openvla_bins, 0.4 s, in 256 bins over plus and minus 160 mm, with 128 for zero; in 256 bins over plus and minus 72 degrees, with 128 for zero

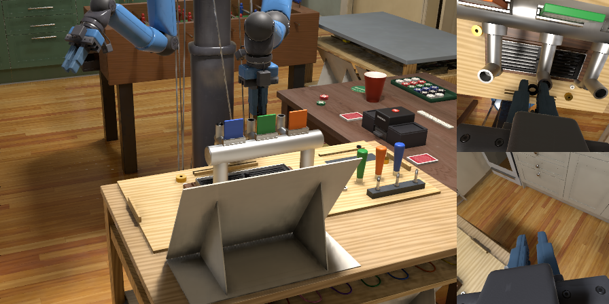R -447 -241 1737, -34 87 -37, -90 -19 40, 16. L 78 -115 1647, 0 92 40, -94 14 -32, 15. Base. Camera 838, 1 -91 -41

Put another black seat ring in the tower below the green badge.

128 128 128 128 128 128 42 115 133 124 129 126 127 0 128 128 128
